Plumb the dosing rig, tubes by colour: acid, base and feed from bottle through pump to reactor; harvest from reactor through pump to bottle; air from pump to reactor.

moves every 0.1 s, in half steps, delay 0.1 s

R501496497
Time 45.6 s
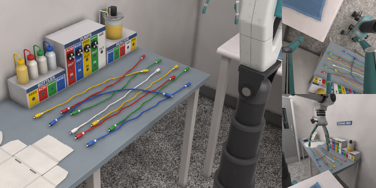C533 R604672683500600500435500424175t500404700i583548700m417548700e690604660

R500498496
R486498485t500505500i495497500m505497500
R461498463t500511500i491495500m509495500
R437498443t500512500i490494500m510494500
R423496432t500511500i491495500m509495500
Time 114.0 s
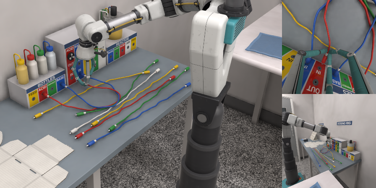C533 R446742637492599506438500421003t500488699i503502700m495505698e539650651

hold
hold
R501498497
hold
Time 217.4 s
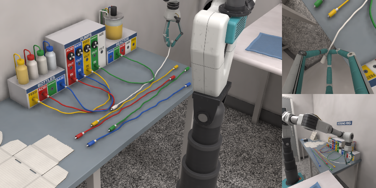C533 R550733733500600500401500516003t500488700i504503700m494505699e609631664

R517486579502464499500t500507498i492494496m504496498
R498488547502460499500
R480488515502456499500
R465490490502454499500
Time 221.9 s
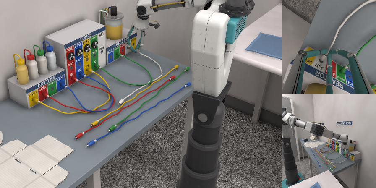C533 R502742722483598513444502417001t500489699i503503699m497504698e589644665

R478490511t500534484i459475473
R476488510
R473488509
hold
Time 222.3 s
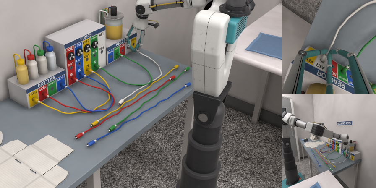C533 R501742723484598513444502417000t500489699i503503699m497504697e587645665

hold
hold
hold
R479490507
R477492507
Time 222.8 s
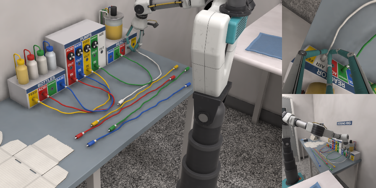C533 R501742723484598513444502417001t500489699i503503699m498504697e586645664

R475490508
R473490509
R473490509
hold
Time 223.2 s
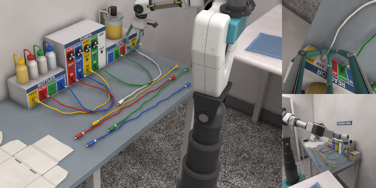C533 R501742723484598513444502417001t500489699i503503699m498505697e585645664

hold
R488492502t500531486i462477476m531479481
R499494496t500525490i470482483m523483488
R506496494t500520492i475485487m517487491
R508498493t500517494i479487490m514489494
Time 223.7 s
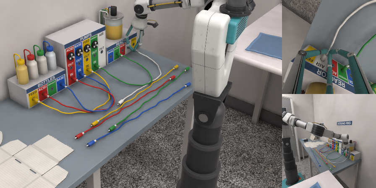C533 R501742723483598513444502417001t500489699i503503700m497504697e588645665

R506498494t500514495i482489492m512491495
Rt500513496i485490493m510492496
Rt500512496i486491494m509493496
Rt500511496i487492494m508494496
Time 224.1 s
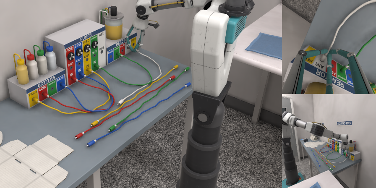C533 R501742723482597514445502417002t500489700i503503700m495504698e590644665

Rt500510497i488492495m507494497
Ri489493495
Rt500509497m506495497
hold
R505496496i490493495
hold
Rt500506498i493495497m503496499
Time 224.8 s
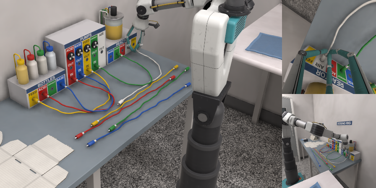C533 R502742723482597514445502417002t500489700i503503700m495505698e590644665

Rt500507498i492494497m504496499
Rt500501500i500499500m499499501
Rm502497501
hold
Rt500506498i494495497m504496498
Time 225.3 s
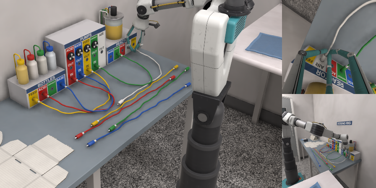C533 R502741723482597514445502417004t500488700i504504700m493505700e590644665

Rt500504498i496496497m502497497
Rt500499499i503500499m497501499
R501496497t500493500i511505500m491504500
Rt500492500i514507500m490505500
R501490496i515506500m492504500
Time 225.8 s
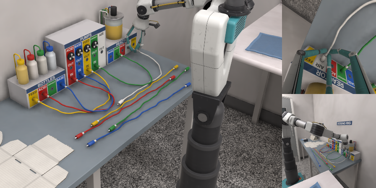C533 R502742723482597514445502417020t500482700i512508700m486508699e590644665

R501480491500498500500i506503500
R504468480501492497500
R507458464503484495500i499500500
R505460446502474493500e525474505
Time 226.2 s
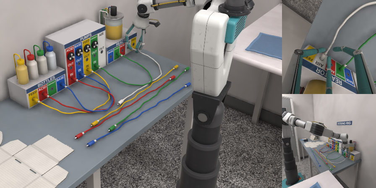C533 R503737719483598514449503414028t500480699i518511699m482510699e592642665

R504468429504464492500
R500482418503456491500
R501492413503454489500
R501498411503452489500
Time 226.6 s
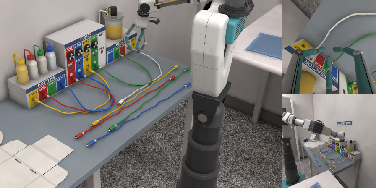C533 R503734707485598512471507404028t500480699i518511699m482510699e597639666

R501502411503452489500
R501502411501452489500
R499502412501452491500
R499502412501452491500
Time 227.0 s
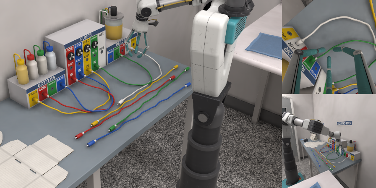C533 R503735694488599510496509401028t500480699i518511699m482510699e598638665

R500504410501452491500
R501504411501452491500
R501504411499452492500
R501502411499452492500
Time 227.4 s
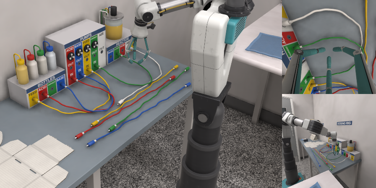C533 R503736678491599507527509404028t500480699i518511699m482510699e598639665

R499502412499452492500
R499502412499450492500
R501502411499450492500
R501502411499452492500e485504501
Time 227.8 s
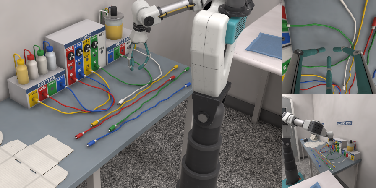C533 R503737665493600505550508414028t500480699i518511699m482510699e597641665

R501502411498452492500
R499502412498452492500
R499504412498452492500
R501504411498452492500
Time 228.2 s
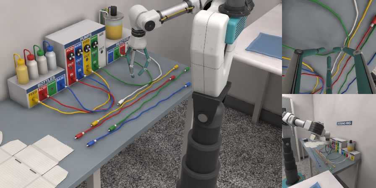C533 R503738649497600502574504433028t500480699i518511699m482510699e593642665

R499504412496452495500
R500502422496458495500
R501502439497466497500
R501500458499478496500
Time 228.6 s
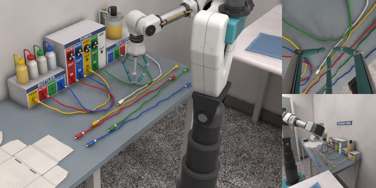C533 R503739637499600500588501452028t500480699i518511699m482510699e589645664

R501498479499488498500
hold
hold
hold
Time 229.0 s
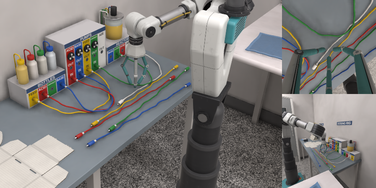C533 R503739636500600500589500455028t500480699i518511699m482510699e588646664

hold
hold
R499498496
R497498497
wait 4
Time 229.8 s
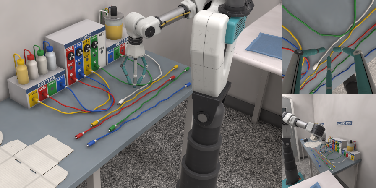C533 R503739636500600500589500455028t500480699i518511699m482510699e587646664

R492502482
R481508462
R466518433
R456524416500502500500
R457530415
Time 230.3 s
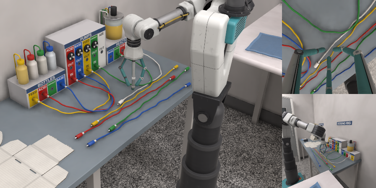C533 R498741627500600500589500455028t500480699i518511699m482510699e580651663

R467532431
R481530456
R489524478
R490514495
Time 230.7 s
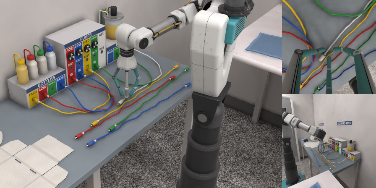C533 R494746619500600500589500454028t500480699i518511699m482510699e573657660

R486506502
R485500507
R485500507
R493502504
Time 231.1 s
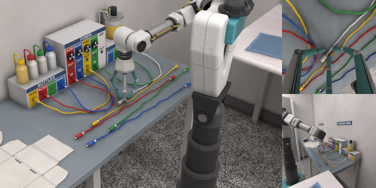C533 R491748619500600500589500454028t500480699i518511699m482511699e572657659

R498506501t500503500i498499500m502499500
R501510497t500505500i496497500m503497500
R501512497t500505500
Rt500505500i496498500m498499501
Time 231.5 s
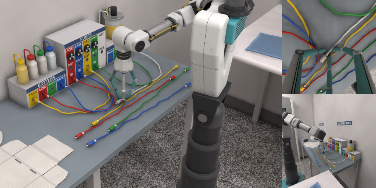C533 R491748619500600499589500454022t500484699i515508699m484511698e572658659

Rt500505500i496498500
Rt500505500i496498500
Rt500505500i496497500m496500502
Rt500505500i495497500
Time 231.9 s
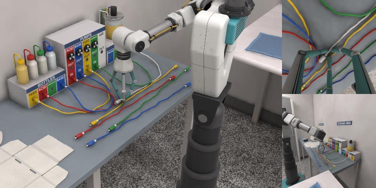C533 R491748619500600499589500454017t500489700i512507700m484512698e572658659

R503506501t500505500
R503492501t500506500i494496499
R502476499t500507499i493496499m496500502
R502460499t500508499i497497499
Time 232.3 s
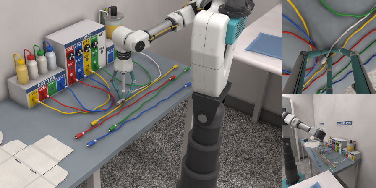C533 R491747620500600499589500454016t500493701i511507701m481512699e572657659

R501452497t500506497i493495497m502497499
R503460497t500510496i488491495m508493498
R501478497502500499500t500509496i489492495m507494498
R501490496
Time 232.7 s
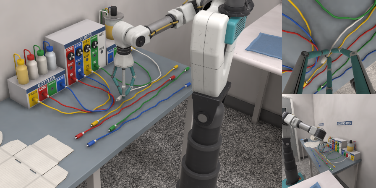C533 R491741620500600500589500454011t500494700i511508701m486510698e572655660

Rt500508497
hold
R501498497
R506494498500502500500
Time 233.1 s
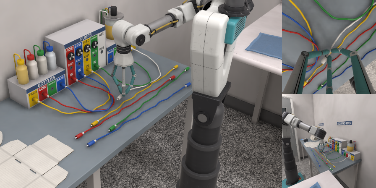C533 R491741620500600500589500454011t500495700i511508701m486510698e572655660

R513490496500506500500
R528480495500514500500
R544468494500524500500
R554458499500534500500
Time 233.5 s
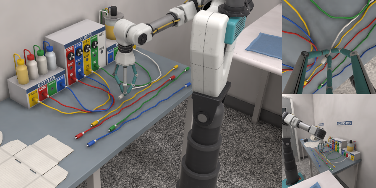C533 R496738619500600500584500446011t500495700i511508701m486510698e575654661

R559450506500542500500e559462519
R552448517500546500500
R537450530500548500500
R524452541499550498500
